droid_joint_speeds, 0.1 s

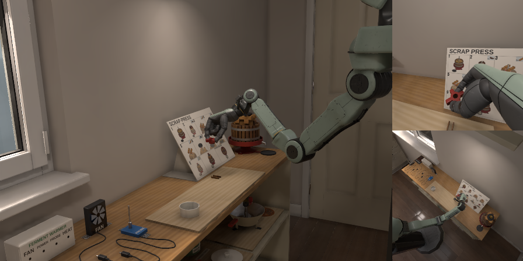R joints 5 38 91 44 -97 10, 719 136 984, -18 59 -78, 96 29 0, 11, tips 20 35 148, 21 77 150, 8 54 76, -14 51 67. Torso joints 542. Camera -533 1279 1408, 75 -63 -22, -65 -76 -4

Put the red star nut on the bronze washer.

[0.27, 0.16, -0.07, -0.22, 0.03, 0.23, 1.00, 0.000, 0.000, 0.000, 0.000, 0.000, 0.000, 0.000, 0.000, 0.000, 0.000, 0.000, 0.000, 0.000]
